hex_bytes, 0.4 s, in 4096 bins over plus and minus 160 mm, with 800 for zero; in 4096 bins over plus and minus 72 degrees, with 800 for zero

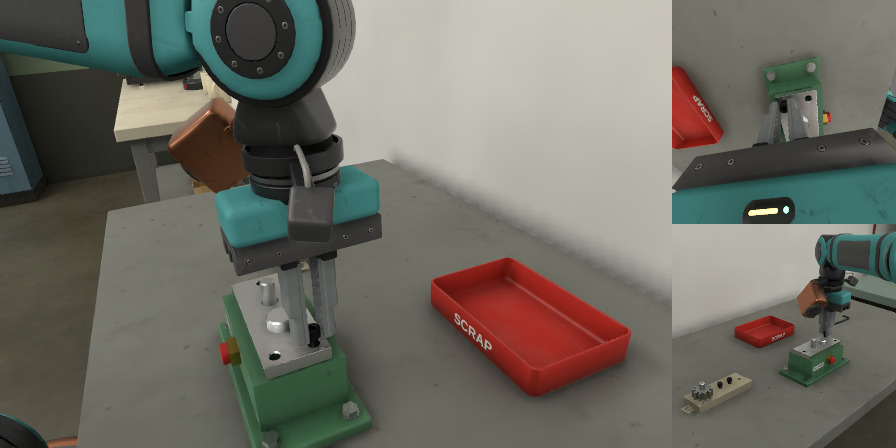R -35 228 306, 0 100 0, -91 0 -40, 12. Camera 323, -3 42 91, 100 7 0

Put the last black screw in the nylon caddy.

8048038048007FE7FAFFF
